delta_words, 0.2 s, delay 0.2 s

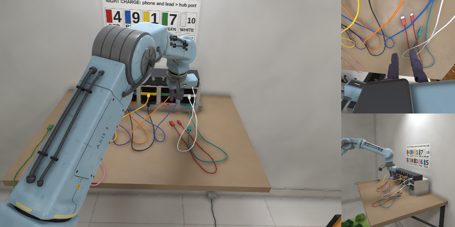R 32 435 748, -6 98 18, 95 0 32, 23. Camera 609, 3 56 83, 100 -5 0

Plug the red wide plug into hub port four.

R right 47 down 1 near 20 tipnear 2 ccw 3 tipright 1
